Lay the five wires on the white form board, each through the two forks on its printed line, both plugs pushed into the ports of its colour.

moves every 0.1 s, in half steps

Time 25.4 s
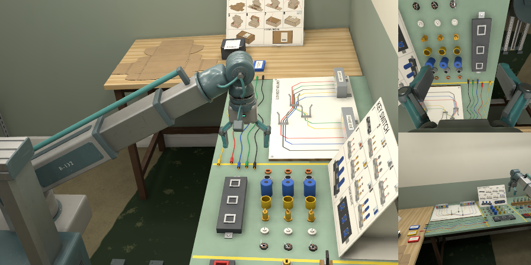C532 R508677514500600500401500516096e486630515

hold
R500496500
R500486500e500486500
R500472500e500472500
R500458500e500458500
R500446500e501448503
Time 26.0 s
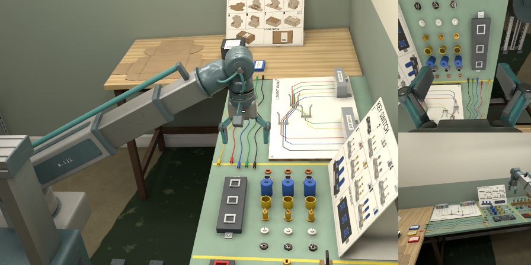C532 R508672514500600500401500516096e486626515

R500438500e500438500
R500442500e500442500
R500444500e500444500
R500448500e500448500
R500448500e500448500
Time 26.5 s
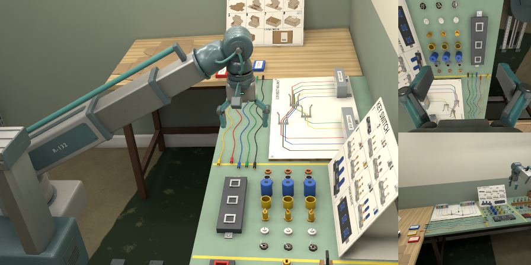C532 R508659514500600500401500516096e486613515

R500448500e500448500
R500450500e500450500
R500454500e500454500
R500456500e500456500
R500456500e500456500
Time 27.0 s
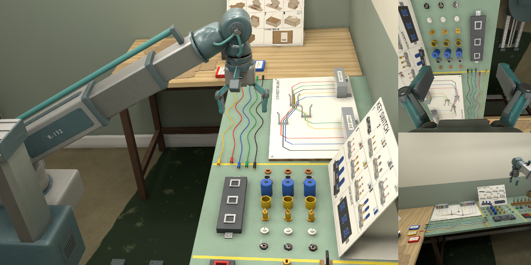C532 R508649514500600500401500516096e486602515

R500456500e500456500
R500458500e500458500
R500460500e500458500
R500462500e500460500
R500472500e499470502
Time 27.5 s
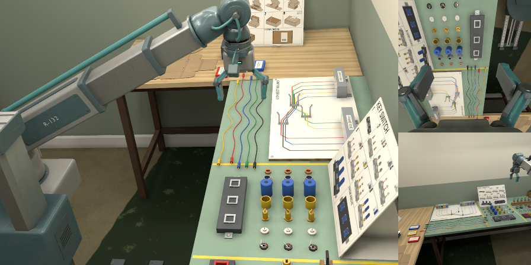C532 R508639514500600500401500516096e486593515

hold
hold
hold
hold
hold
B501500499
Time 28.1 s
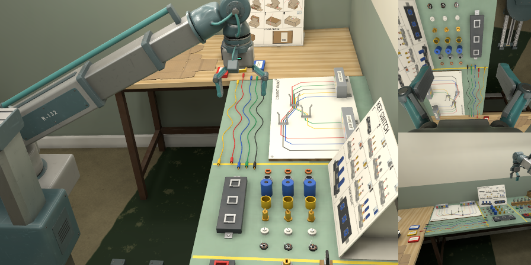C532 R508638514500600500401500516096e486591515

B505500494
B512500484
B521500473
B530501463
B539502454
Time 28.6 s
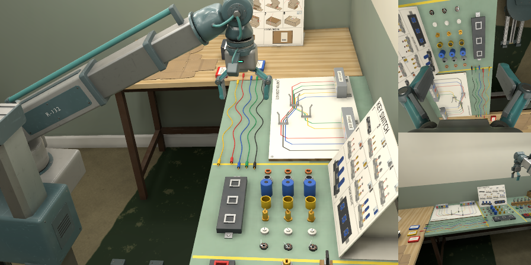C532 R510638509500600500403500525096e487591513

B546503445
B552506438
B557509432
B561513427
R501500503 B564517423
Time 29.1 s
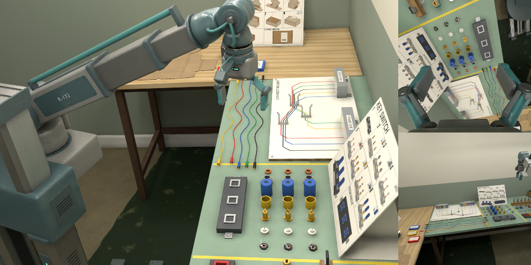C532 R507638499500600500412500548096e487591508

B565521421
B564526421
B561529422
B557530424
B551532428
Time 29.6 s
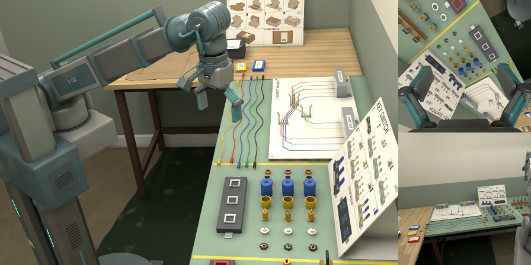C532 R492638491500600500430500572096e476591505

B545533434
B539531440
B532528448
B525524457
B519519466
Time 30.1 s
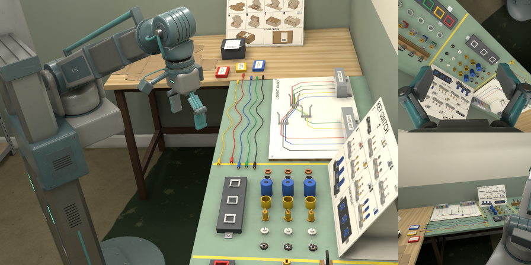C532 R474637490500600500446500584096e460591507

B513513476
B506507487
hold
hold
hold
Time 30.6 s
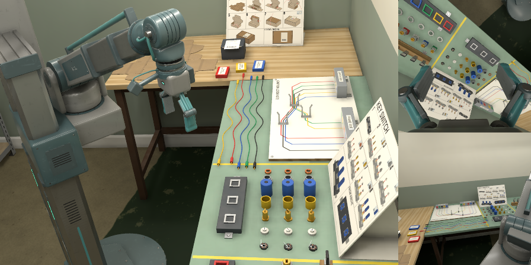C532 R470638489500600500449500586096e456591507

hold
hold
hold
hold
R501504521500502500500
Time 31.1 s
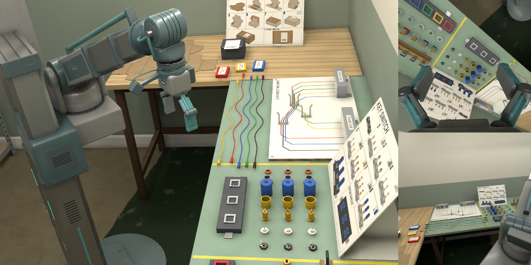C532 R470638489500600500449500586096e456591507

R503510547500506500500
R509516583500508500500
R511520607500512500500
R511524621500514500500
R511526628500514500500
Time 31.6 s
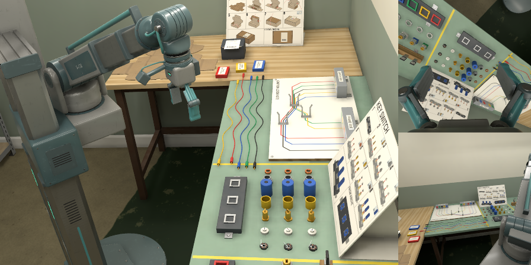C532 R473642510500600500456500590096e457594524

R511526628500514500500
R511524628500514500500
R511524626503514499500
R511526626503514499500
R513528626503514499500
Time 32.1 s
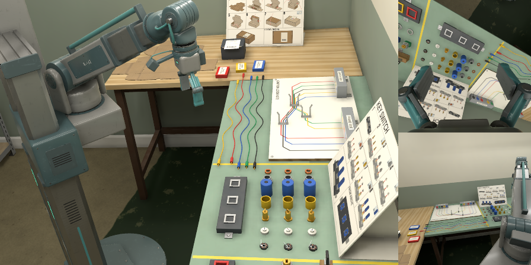C532 R475647535500600500465500594096e458600549

R513526628500514500500
R513526628500514500500
R511524628500514500500
R511524628503514499500
R511524626503514499500
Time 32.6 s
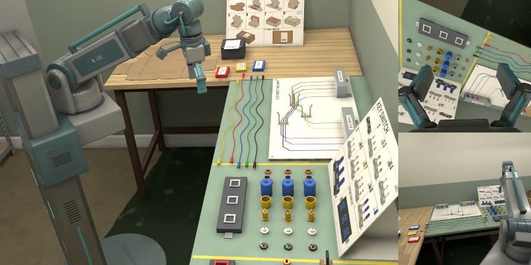C532 R479653566500600499477501597096e459606574

R511526626502512501500
R513526628502512501500
R513526628502514501500
R513524628503514499500
R511524626503514499500
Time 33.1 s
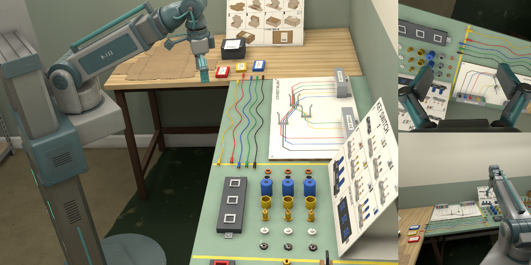C532 R482659594500600499487501599096e460611597

R511524626503514499500
R513524628502514501500
R513526628502514501500
R513526628500514500500
R513524626501514498500
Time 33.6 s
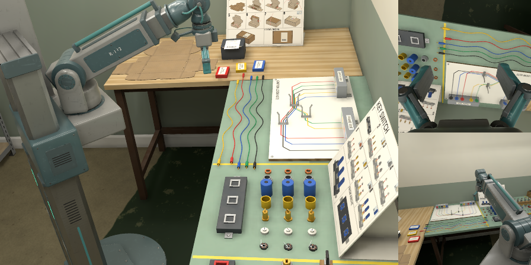C532 R485664623499600499498501600096e462616620

R513524626503514499500
R514524629503514499500
R514524629502514501500
R514524629502514501500
R513526626502512501500
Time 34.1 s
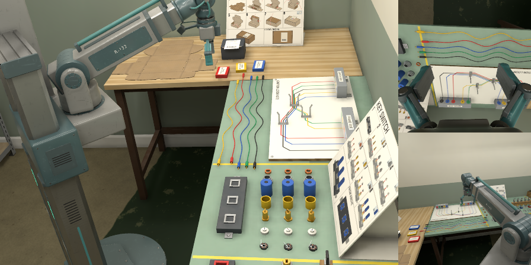C532 R488670651500600499509501600096e465620643

R513524622503512499500
R511520602503510499500
R508514578503508499500
R507508544502506501500
R504504520
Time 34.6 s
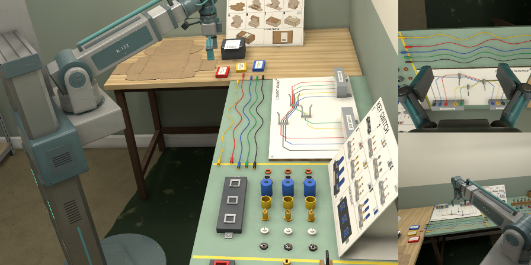C532 R490673669500600500515500599096e468623660

hold
hold
hold
R508510513500492500460
R519520532501484498460
R532534555501472498460
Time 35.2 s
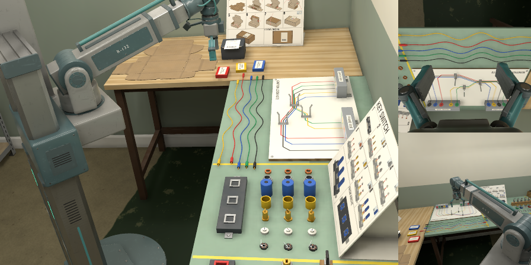C532 R492675673500600500510500600090e470624662

R542544571501464498460
R547550581499460497460
R550552586499458497460
R550552586501458498462
R550554586501456498500
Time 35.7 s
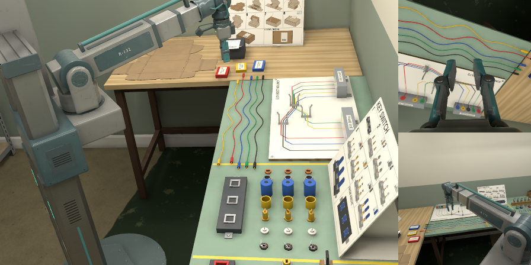C532 R503687690501600500479500598021e480633677

R550554586503456499500
R549554588503456497500
R548552585503458497500
R548552585501458496500
R550552586501458498500
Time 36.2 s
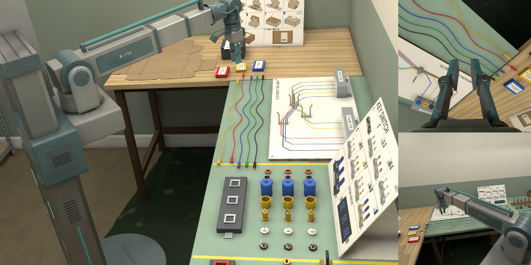C532 R515699709503600501448500585019e491642693

R550554586501458498500
R550554586503458499500
R550552586503458499500
R548552585503456499500
R549552588503456499500
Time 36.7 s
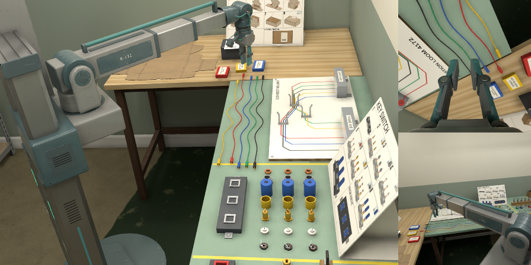C532 R526710728503600503423500564019e503652710

R550554586503458499500
R550554586503458499500
R550554586503458499500
R548554585503456499500
R550552584503458499500
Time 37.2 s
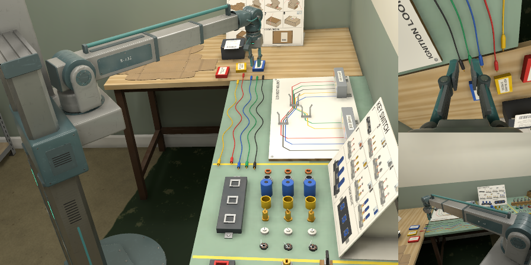C532 R537722747502600506406500535019e515663727

R547550581503460499500
R538542569503466499500
R529532552501474498500
R516518528
R507508511500494500500
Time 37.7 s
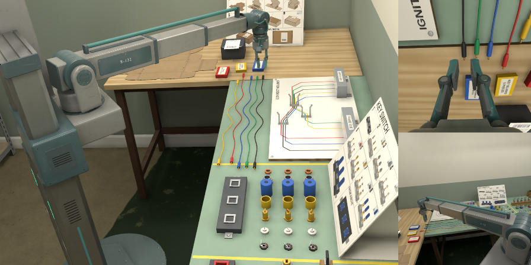C532 R545730759501600507401500515019e524671740

R501502503
hold
hold
R503520499
R503542497501502498500
R503560497
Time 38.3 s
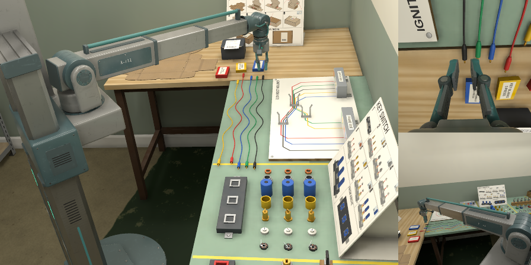C532 R545735759501600507401500515019e525674740

R503562499500504500500
R503558499
R502550501
R500530500
R500514500
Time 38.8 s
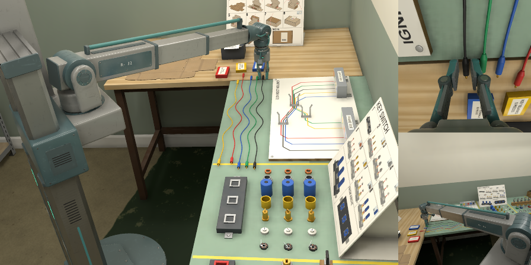C532 R545745759501600507401500517019e525684740

hold
hold
R500500500500500500481
hold
hold
hold
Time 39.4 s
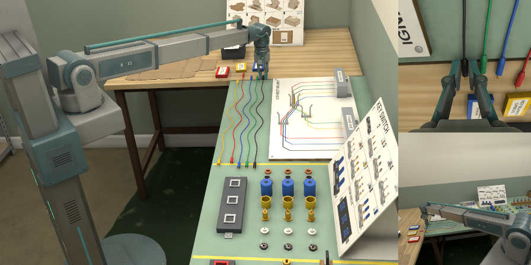C532 R545745759501600507401500517010e525685740

hold
hold
hold
hold
R503476497
R509452492500502500500
